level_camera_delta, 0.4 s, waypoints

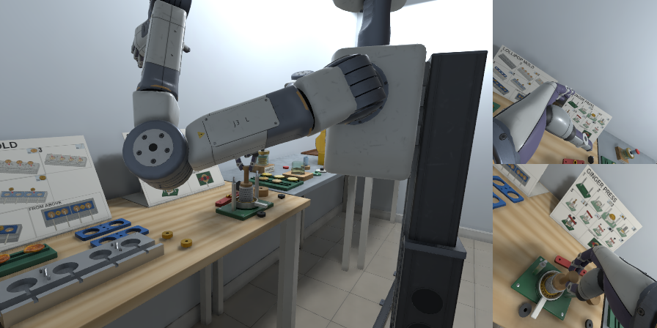R 4 207 1010, 0 100 0, -85 0 53, 19, tips 16 29 124, 24 63 125, 7 64 125, -10 43 56, -22 42 50. L -218 -142 816, 17 34 92, 98 -9 -15, 96, tips 15 12 123, 21 -106 124, 4 -106 125, -13 -107 122, -28 -104 102. Base. Camera 368, 0 19 98, 100 -1 0

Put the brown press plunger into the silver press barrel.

R501508500500500499485t503526490i498486495m499486494r500500500l500500500 L500500500 B500500500
